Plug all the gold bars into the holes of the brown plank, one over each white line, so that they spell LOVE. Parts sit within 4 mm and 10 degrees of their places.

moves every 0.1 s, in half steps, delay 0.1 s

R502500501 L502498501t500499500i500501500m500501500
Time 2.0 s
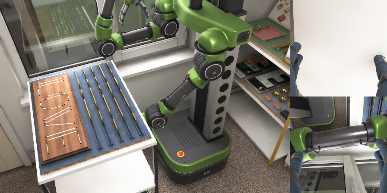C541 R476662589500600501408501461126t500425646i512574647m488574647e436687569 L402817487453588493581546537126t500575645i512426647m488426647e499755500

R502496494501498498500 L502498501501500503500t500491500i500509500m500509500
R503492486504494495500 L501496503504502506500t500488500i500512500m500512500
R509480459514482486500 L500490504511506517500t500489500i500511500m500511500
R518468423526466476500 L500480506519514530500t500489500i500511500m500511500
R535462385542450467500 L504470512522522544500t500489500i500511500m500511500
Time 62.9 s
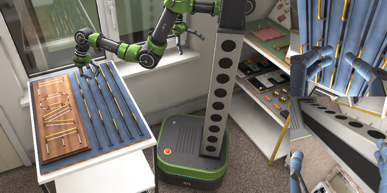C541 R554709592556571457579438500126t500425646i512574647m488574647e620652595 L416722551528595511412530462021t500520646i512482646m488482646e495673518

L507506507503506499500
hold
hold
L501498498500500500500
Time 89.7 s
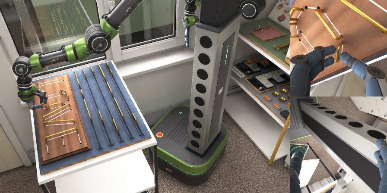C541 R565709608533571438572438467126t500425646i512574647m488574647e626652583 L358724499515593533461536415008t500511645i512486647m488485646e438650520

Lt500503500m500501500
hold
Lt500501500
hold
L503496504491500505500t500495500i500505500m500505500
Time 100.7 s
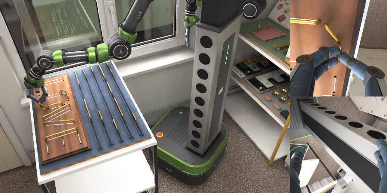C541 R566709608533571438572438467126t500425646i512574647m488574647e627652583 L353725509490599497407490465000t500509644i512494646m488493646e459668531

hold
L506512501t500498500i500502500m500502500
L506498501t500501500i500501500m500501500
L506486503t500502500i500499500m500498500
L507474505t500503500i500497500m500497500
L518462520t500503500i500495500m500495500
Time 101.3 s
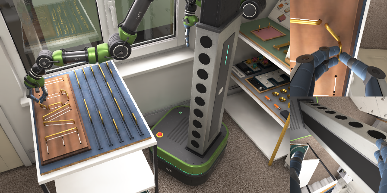C541 R565709608533571438572438467126t500425646i512574647m488574647e627652583 L353725509491600497407491465000t500510644i512493646m488493646e459668531

L533458540498500502500t500508500i500489500m500490500
L557468576498500504500t500507501m500491500
L580482605497500506500t500506501i500492500m500493500
L596492631497500508500
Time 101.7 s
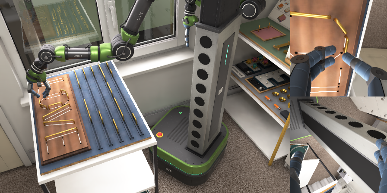C541 R565709608533571438572438467126t500425646i512574647m488574647e627652583 L357719514491599497407490465014t500517644i512485646m488485646e464671534

L609498645497500508500
L614498653497500508500m500499500
L616500654499500508500t500501500
L614504653499500508500
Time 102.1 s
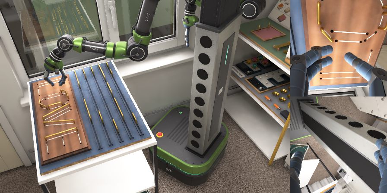C541 R565709608533571438572438467126t500425646i512574647m488574647e627652583 L373719536486599495407485465021t500519645i512481646m488482646e482677540

L612510649499500506500
L600516635497500506500
L584522615
L560522582500500504500
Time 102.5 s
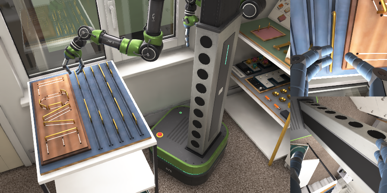C541 R565709608533571438572438467126t500425646i512574647m488574647e627652583 L391720560482598493408481465022t500520645i512481646m488481646e498680542

L538520551
hold
L507506509
hold
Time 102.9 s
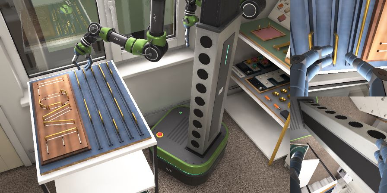C541 R565709608533571438572438467126t500425646i512574647m488574647e627652583 L399723571480598493409479465022t500520645i512481646m488481646e502680541

hold
hold
L500512500t500496500i500504500m500504500
L500522500
L500526500t500496500i500504500m500504500
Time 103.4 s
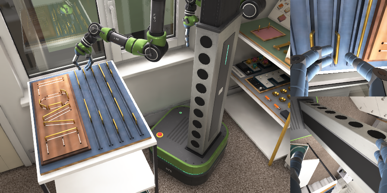C541 R565709608533571438572438467126t500425646i512574647m488574647e627652583 L399724572480598493409479465021t500520645i512482646m488482646e502680541

L500522500t500496500i500504500m500504500
Lt500496500i500504500m500504500
Lt500496500i500504500m500504500
L500502500t500496500i500504500m500504500
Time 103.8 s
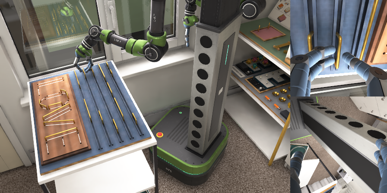C541 R565709608533571438572438467126t500425646i512574647m488574647e627652583 L399727572480598493409479465011t500514645i512486646m488487646e502680541

Lt500496500i500504500m500504500
Lt500496500i500504500m500504500
L502498500t500501500i500505500m500505500
L502486500t500498499i500501499m500502499
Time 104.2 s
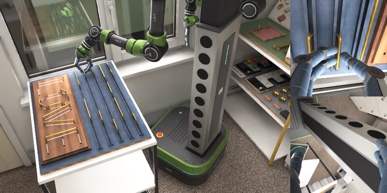C541 R565709608533571438572438467126t500425646i512574647m488574647e627652583 L399728572480598493409479465003t500511646i512490647m488490647e502680541

L500472498t500493497i500504498m500504498
L495452495t500488495i500505497m500506497
L485438488i500506497
L459438473i500508497m500508497
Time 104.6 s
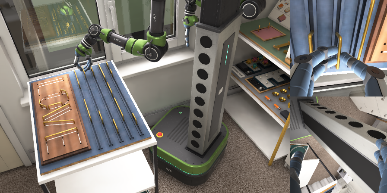C541 R565709608533571438572438467126t500425646i512574647m488574647e627652583 L398724571480598493409479465002t500510645i512491646m488491646e501680541

L431446455
L396464433
L372482415
L357494403
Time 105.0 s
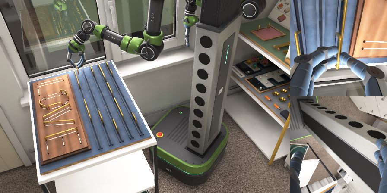C541 R565709608533571438572438467126t500425646i512574647m488574647e627652583 L389715566480598493408479465001t500509645i512491646m488491646e495679543

L349496399
L350498397
L351496399
L366498409
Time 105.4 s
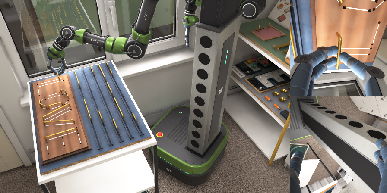C541 R565709608533571438572438467126t500425646i512574647m488574647e627652583 L368715552481598493408480465001t500509645i512491646m488491647e476675544

L387496423
L422498446
L452496468
L480498485
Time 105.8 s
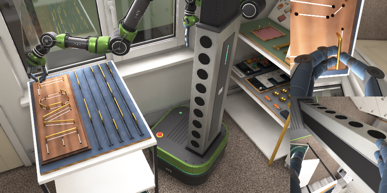C541 R565709608533571438572438467126t500425646i512574647m488574647e627652583 L346715537481598493408480465001t500509645i512491646m488491647e459668542

L493496495
hold
hold
hold
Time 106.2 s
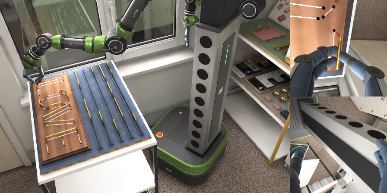C541 R565709608533571438572438467126t500425646i512574647m488574647e627652583 L343715535480598493408479465001t500509645i512491646m488491647e456666541

L502510500502502498500
L502522500504504497500
L502534500
L502536498502502496500
L502532500
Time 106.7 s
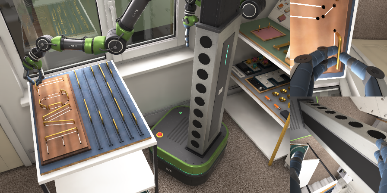C541 R565709608533571438572438467126t500425646i512574647m488574647e627652583 L342717535482598495408481466001t500509645i512491646m488491647e455666541

L502526500
L502520500
L502516500
hold
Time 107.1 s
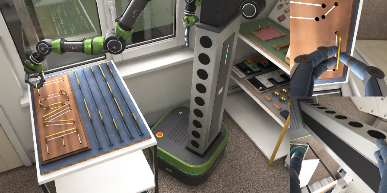C541 R565709608533571438572438467126t500425646i512574647m488574647e627652583 L343723535483598495407482467001t500509645i512491646m488491647e455665541

hold
hold
Lt500493497i500506497m500506497
L502500502t500498499i500502499m500502499
Lt500501500i500499500m500499500
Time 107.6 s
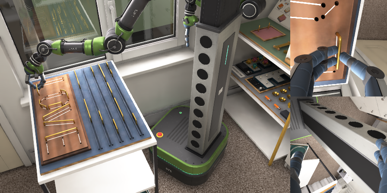C541 R565709608533571438572438467126t500425646i512574647m488574647e627652583 L342724535483598495407482467001t500509645i512491646m488491646e454665541

L502496502t500502500i500498500m500498500
L502486502t500503500i500496500m500496500
L504478500
L506478501m500497500
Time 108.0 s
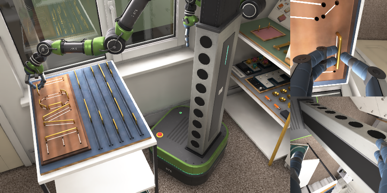C541 R565709608533571438572438467126t500425646i512574647m488574647e627652583 L342724535483598495407482467006t500512645i512489646m488489646e454665541

Lt500501500
Lt500501500i500499500
L502496500t500501500m500499500
Lt500501500
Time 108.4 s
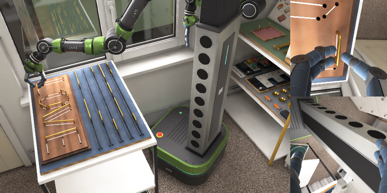C541 R565709608533571438572438467126t500425646i512574647m488574647e627652583 L343721535483598495407482467011t500514645i512486646m488486646e455666541

hold
L502498500500500496500t500496500i500504500m500505500
L500498500502498486500
L498498500504498482500
L498498500t500496500i500504500m500505500
L500504498501500492500t500496500i500504500m500505500
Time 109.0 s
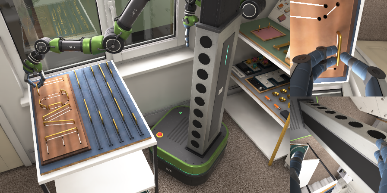C541 R565709608533571438572438467126t500425646i512574647m488574647e627652583 L343722535488599496407487466004t500511645i512490646m488490647e452664541

L504512500t500496500i500504500m500505500
L504522500t500496500i500504500
L508538501t500496498i500503499m500503498
L508544501m500503498
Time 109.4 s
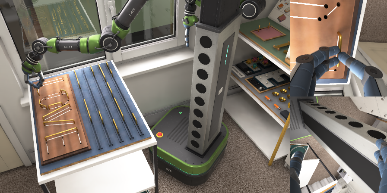C541 R565709608533571438572438467126t500425646i512574647m488574647e627652583 L343723535491600497406491466000t500508645i512494646m488494647e450662541

L508534501t500495498i500503499m500504499
Lm500504499
hold
Lm500504499
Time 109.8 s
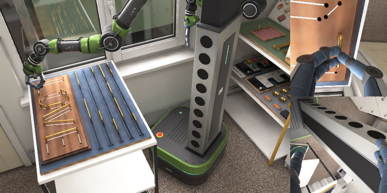C541 R566709608533571438572438467126t500425646i512574647m488574647e627652583 L343725535490599496407489466000t500507644i512495645m488495646e450662541

hold
L506528499t500496499m500503500
L506514499t500499500i500501500m500501500
L506500499t500501500i500499500m500499500
L506486499t500502500i500497500m500498500
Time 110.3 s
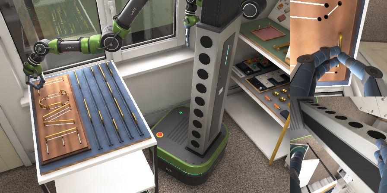C541 R566709608533571438572438467126t500425646i512574647m488574647e627652583 L343725535490599496407489466000t500507645i512495646m488496646e450662541

L510476501500500496500t500503500i500496500m500496500
L527464509503500494500t500504500i500495500m500495500
L552460521505500489500t500510500i500489500m500488500
L594468540509500479500t500509501i500490501m500489501
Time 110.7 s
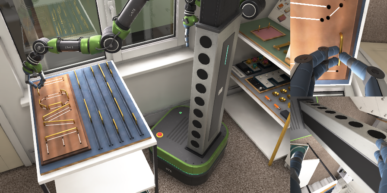C541 R565709608533571438571438467126t500425646i512574647m488574647e627652583 L344722535493600497406492466001t500510645i512492645m488493646e451663541

L632482555510500469500t500507501i500492501m500491501
L663498569513500461500i500495501
L678508573515500460500t500502500
L669516569515500462500
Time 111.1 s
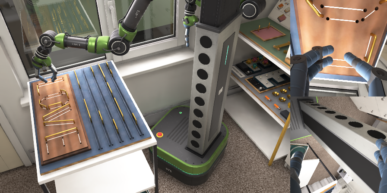C541 R565709608533571438572438467126t500425646i512574647m488574647e627652583 L362719543506600502406507466019t500519646i512482646m488482647e461669542

L648522561512500465500m500499500
L606522541509500473500
L567518527506500483500
L533512512
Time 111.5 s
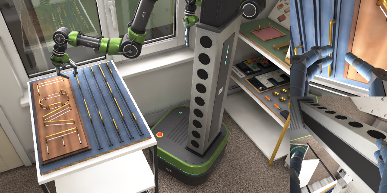C541 R565709608533571438572438467126t500425646i512574647m488574647e627652583 L387722553525596509409526467022t500520645i512481646m488481647e474675543

hold
hold
hold
hold
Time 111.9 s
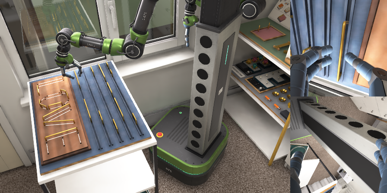C541 R565709608533571438572438467126t500425646i512574647m488574647e627652583 L391723555528595510411530467022t500520645i512481646m488481647e476675543

L502510502t500496500i500504500m500504500
L501520504t500495500i500505500m500505500
L501524506t500495500m500505500
L501520504500500500500t500495500i500505500m500505500
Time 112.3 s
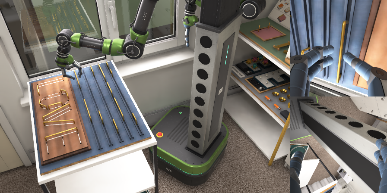C541 R565709608533571438572438467126t500425646i512574647m488574647e627652583 L391725555529595510411531467015t500517645i512484647m488484647e476675543

L502512502t500495500i500505500m500505500
Lt500495500i500505500m500505500
Lt500495500i500505500m500505500
Lt500495500i500505500m500505500
